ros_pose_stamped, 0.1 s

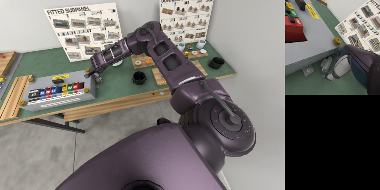R 595 20 877, -1 9 -100, 98 22 1, 37, tips 12 5 105, 13 73 106, 5 36 62, -8 34 55, -18 33 50. Base. Camera 108 -34 1372, 41 -23 -88, -50 -87 0
pose: {position: {x: 0.5951, y: 0.0200, z: 0.8767}, orientation: {x: -0.625, y: -0.779, z: -0.030, w: 0.031}}
gripper: {position: 0.0369}
thumb: {thumb_x: 0.0125, thumb_y: 0.0053, thumb_z: 0.1046}
index: {index_x: 0.0125, index_y: 0.0731, index_z: 0.1055}
middle: {middle_x: 0.0053, middle_y: 0.0364, middle_z: 0.0623}
ring: {ring_x: -0.0082, ring_y: 0.0338, ring_z: 0.0552}
little: {little_x: -0.0175, little_y: 0.0329, little_z: 0.0496}
base: {forward: 0.0000, left: 0.0000, turn_left: 0.000}

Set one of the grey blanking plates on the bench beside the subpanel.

pose: {position: {x: 0.5949, y: 0.0209, z: 0.8711}, orientation: {x: -0.625, y: -0.779, z: -0.031, w: 0.031}}
thumb: {thumb_x: 0.0127, thumb_y: 0.0059, thumb_z: 0.1051}
index: {index_x: 0.0126, index_y: 0.0733, index_z: 0.1055}
middle: {middle_x: 0.0054, middle_y: 0.0364, middle_z: 0.0626}
ring: {ring_x: -0.0082, ring_y: 0.0339, ring_z: 0.0549}
little: {little_x: -0.0181, little_y: 0.0330, little_z: 0.0489}
base: {forward: 0.0000, left: -0.0001, turn_left: 0.000}
